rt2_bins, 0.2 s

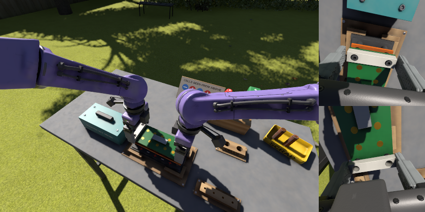R 379 -69 114, 0 0 -100, 91 -40 0, 85. L 456 101 102, 0 0 -100, 91 -41 0, 94. Base. Head 3 45. Camera 131 4 570, 70 3 -71, 5 -100 0

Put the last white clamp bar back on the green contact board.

0 128 128 120 128 128 128 43 130 131 153 128 128 128 0 128 128 128 128 128
